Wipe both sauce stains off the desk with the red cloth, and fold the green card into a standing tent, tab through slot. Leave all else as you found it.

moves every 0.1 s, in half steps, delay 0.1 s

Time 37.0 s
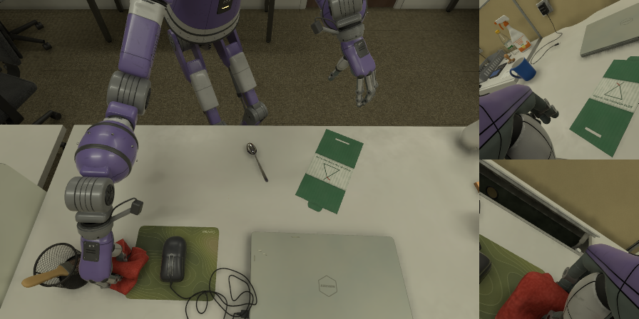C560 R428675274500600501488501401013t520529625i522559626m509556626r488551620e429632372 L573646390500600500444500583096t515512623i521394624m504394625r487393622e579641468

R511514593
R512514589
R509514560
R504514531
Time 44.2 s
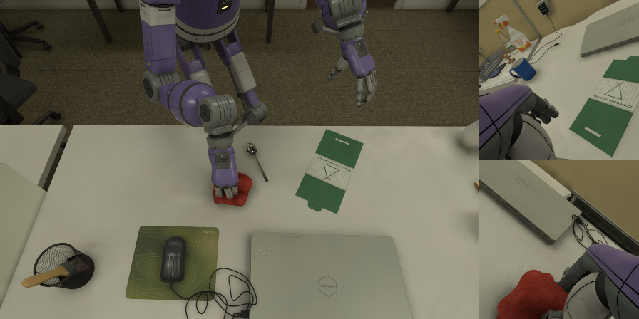C560 R492675328500600500509499400013t521529625i522558626m509556626r488550620e440654402 L573646390500600500444500583096t515512623i521394624m504394625r487393622e579641468

R502512420
R502512420
R497510479
R495510544
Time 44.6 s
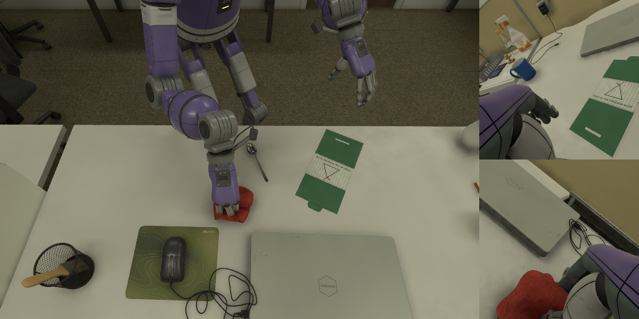C560 R493675315500600500509500400013t521529625i522558626m509556626r488550620e443651393 L573646390500600500444500583096t515512623i521394624m504394625r487393622e579641468

R494512587
R495512597
R493512596
R491512587
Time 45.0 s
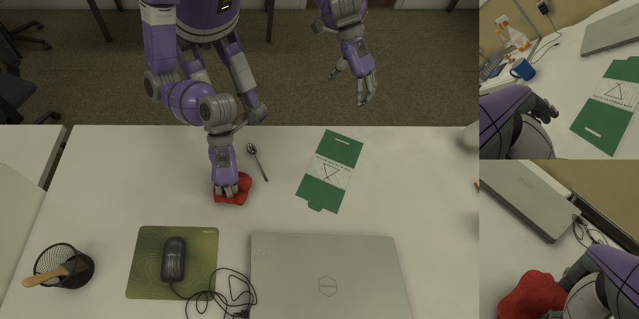C560 R492675333501600499509499400013t521529625i522559626m509556626r488550620e438655406 L573646390500600500444500583096t515512623i521394624m504394625r487393622e579641468

R494512558
hold
hold
hold
